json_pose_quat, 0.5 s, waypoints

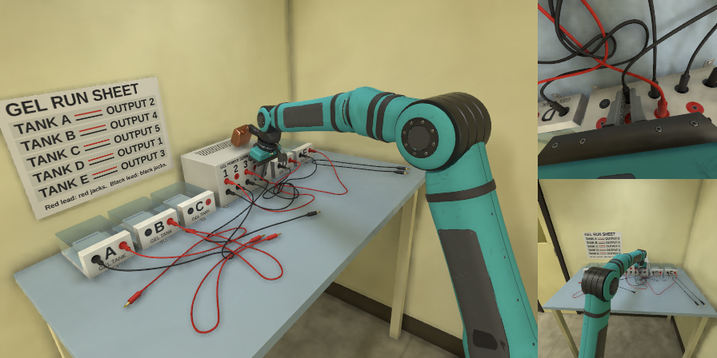R 822 -411 55, 35 -8 -93, 21 98 0, 11. Camera 258 506 505, 46 -80 -40, -88 -47 -7
{"arm": {"position": [0.822, -0.411, 0.055], "rotation": [0.180, 0.102, 0.978, -0.021], "gripper": 0.011}}

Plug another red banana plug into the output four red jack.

{"arm": {"position": [0.821, -0.409, 0.057], "rotation": [0.179, 0.098, 0.979, -0.020], "gripper": 0.025}}
